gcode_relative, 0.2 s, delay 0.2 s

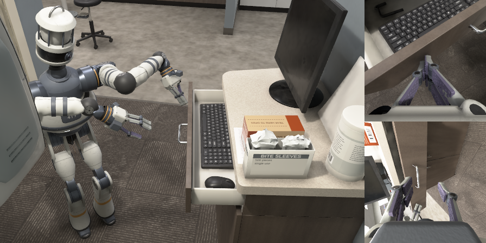R 471 169 115, 32 73 -60, -36 -49 -79, 60. L 319 472 57, 60 19 -77, 30 -95 0, 0. Camera 1421 -287 949, -66 45 -60, 56 83 0

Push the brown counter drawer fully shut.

T1 G91 G1 X-0.2 Y-0.3 Z0.1
T2 G91 G1 X24.6 Y32.6 Z-0.7 A0.9 B-2.2 C-0.4 S0.0
